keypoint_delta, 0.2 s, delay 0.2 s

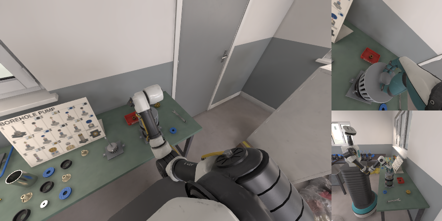R -111 486 468, 0 100 -1, -44 1 90, 31, tips 15 23 124, 24 69 125, 6 69 125, -10 43 56, -22 41 51. Base. Head -35 45. Camera 716, 0 71 70, 100 0 0

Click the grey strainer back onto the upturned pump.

R501520499494501513507500487t502522494i498489497m500488496r500500500l501500500 B500500500
